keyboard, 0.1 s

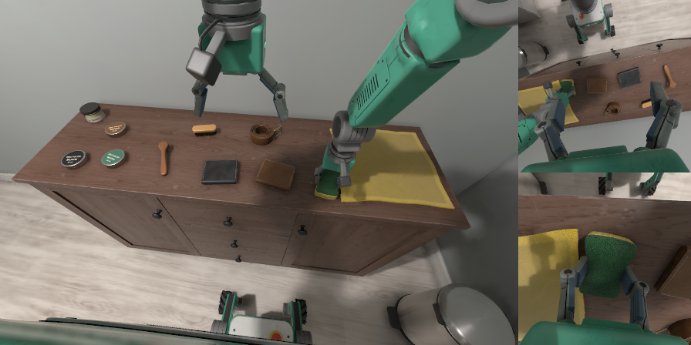R 211 531 366, 0 100 0, -96 0 29, 47. L -29 219 283, 0 100 0, -100 0 10, 116. Base. Head 6 53. Camera 555, 0 80 60, 100 0 0

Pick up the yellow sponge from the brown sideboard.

R> r10 x4
